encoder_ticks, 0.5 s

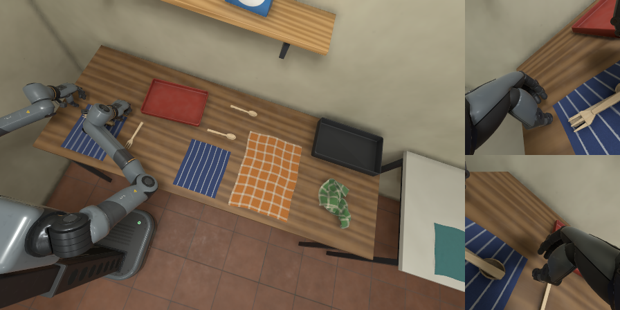R joints 40 25 -52 95 14 -80 65, 621 -35 69, 1 0 -100, 100 -6 1, 31, tips 17 21 123, 25 69 124, 6 69 124, -13 40 66. L joints 31 47 -41 103 30 -66 46, 632 195 71, 0 -1 -100, -100 7 0, 32, tips 17 -22 124, 26 -70 125, 6 -70 125, -13 -40 66. Torso joints 705. Base. Camera 168 -585 1146, 35 -2 -94, 24 -96 11
2502,2337,1459,3124,2204,1136,2784,31,17,21,123,25,69,124,6,69,124,-13,40,66,2396,2583,1584,3215,2389,1301,2575,32,17,-22,124,26,-70,125,6,-70,125,-13,-40,66,705,0,0,2048

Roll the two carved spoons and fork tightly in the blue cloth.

2506,2315,1445,3102,2190,1142,2796,29,17,24,124,25,70,125,6,70,124,-13,40,67,2392,2575,1577,3207,2376,1308,2579,30,17,-24,123,26,-69,124,6,-70,124,-13,-40,67,705,0,0,2048
